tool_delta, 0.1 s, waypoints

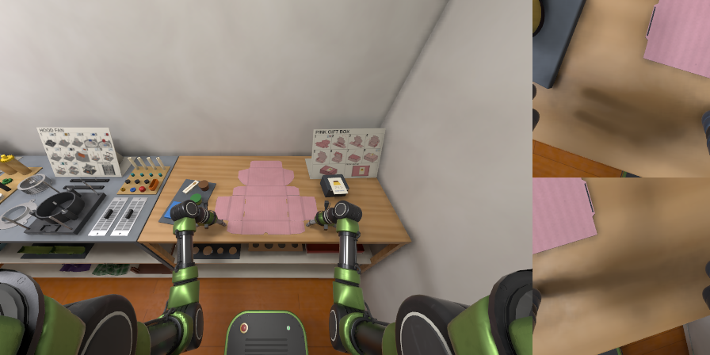R 281 805 404, 21 96 21, 97 -17 -17, 126, tips 0 -75 146, 12 74 147, -12 74 147. L -282 805 406, -21 96 21, 97 17 16, 126, tips 0 75 145, 12 -74 147, -12 -74 147. Base. Head 0 48. Camera 838, 0 74 67, 100 0 0

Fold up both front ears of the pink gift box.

R497498509500499500500 L498502509500500500500 B500500500 E501500
